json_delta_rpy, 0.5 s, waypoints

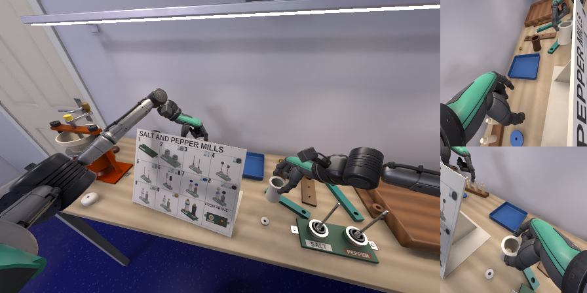R 458 -88 130, -9 40 -91, 98 20 -1, 27, tips 15 17 124, 15 74 125, 7 44 63, -10 42 57, -22 42 51. L 581 231 153, -14 -10 -98, -59 81 0, 41, tips 15 -8 124, 15 -85 126, 6 -43 74, -10 -40 66, -22 -39 59. Base. Camera 121 20 510, 78 19 -60, 22 -98 -2

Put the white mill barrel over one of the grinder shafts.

{"right": {"position": {"x": -11.5, "y": -65.4, "z": 53.3}, "rotation": {"roll": 0.0, "pitch": 0.5, "yaw": 20.9}, "grip": 0.13, "thumb": {"thumb_x": 1.1, "thumb_y": 16.5, "thumb_z": -2.9}, "index": {"index_x": 1.7, "index_y": -16.2, "index_z": -3.1}, "middle": {"middle_x": 0.0, "middle_y": 0.0, "middle_z": -0.1}, "ring": {"ring_x": -0.2, "ring_y": 0.2, "ring_z": 0.0}, "little": {"little_x": 0.4, "little_y": 0.0, "little_z": -0.3}}, "left": {"position": {"x": 0.2, "y": 0.1, "z": -0.2}, "thumb": {"thumb_x": 0.0, "thumb_y": 0.3, "thumb_z": 0.0}, "index": {"index_x": 0.0, "index_y": 0.1, "index_z": 0.0}, "middle": {"middle_x": 0.0, "middle_y": 0.0, "middle_z": 0.1}, "ring": {"ring_x": 0.0, "ring_y": 0.0, "ring_z": -0.4}, "little": {"little_x": 0.5, "little_y": -0.1, "little_z": 0.1}}, "base": {"forward": 0.0, "left": 0.1, "turn_left": 0.0}}
